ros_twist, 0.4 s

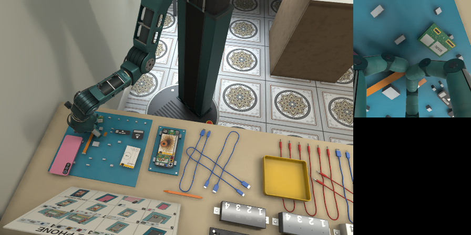R 541 32 12, -13 -8 -99, -89 45 8, 4, tips 0 -15 137, -1 0 131, -13 7 137. Base. Camera 547 580 860, -31 -37 -88, -74 67 -1

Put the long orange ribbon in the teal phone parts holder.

twist: {linear: {x: 0.003, y: -0.004, z: -0.028}, angular: {x: 0.00, y: 0.00, z: 0.00}}
gripper: {position: 0.000}
thumb: {thumb_x: 0.000, thumb_y: -0.003, thumb_z: -0.001}
index: {index_x: 0.000, index_y: 0.000, index_z: 0.000}
middle: {middle_x: -0.005, middle_y: 0.005, middle_z: 0.005}
cmd_vel: {linear: {x: 0.000, y: 0.000}, angular: {z: 0.000}}
